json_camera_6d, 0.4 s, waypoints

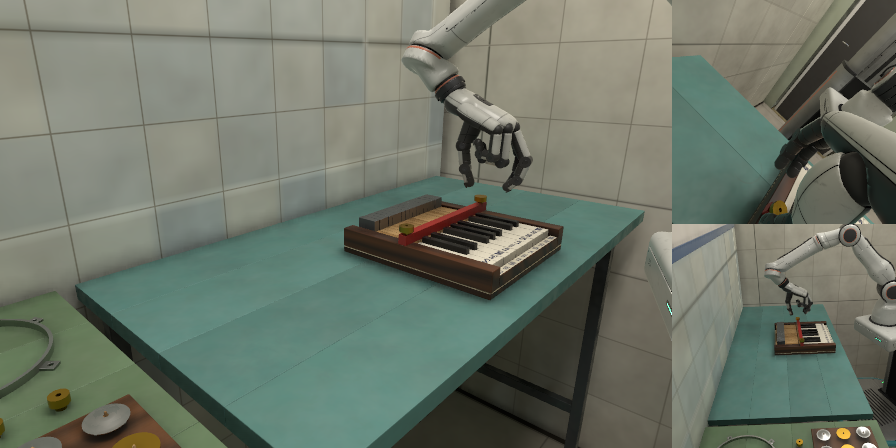R 324 -94 1013, 5 95 29, 85 12 -51, 61, tips 21 26 177, 34 108 178, 9 108 178, -14 57 93, -30 55 84. Base. Camera 350, -1 -95 -31
{"arm": {"position": [0.324, -0.094, 1.013], "rotation": [0.521, -0.275, 0.808, 0.852, 0.115, -0.510], "gripper": 0.061, "thumb": [0.021, 0.026, 0.177], "index": [0.034, 0.108, 0.178], "middle": [0.009, 0.108, 0.178], "ring": [-0.014, 0.057, 0.093], "little": [-0.030, 0.055, 0.084]}, "base": [0.000, 0.000, 0.000]}

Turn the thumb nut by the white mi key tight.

{"arm": {"position": [0.381, -0.174, 1.019], "rotation": [0.521, -0.276, 0.808, 0.852, 0.112, -0.512], "gripper": 0.070, "thumb": [0.021, 0.021, 0.177], "index": [0.034, 0.112, 0.178], "middle": [0.009, 0.112, 0.178], "ring": [-0.014, 0.058, 0.093], "little": [-0.030, 0.055, 0.084]}, "base": [0.000, 0.000, 0.001]}
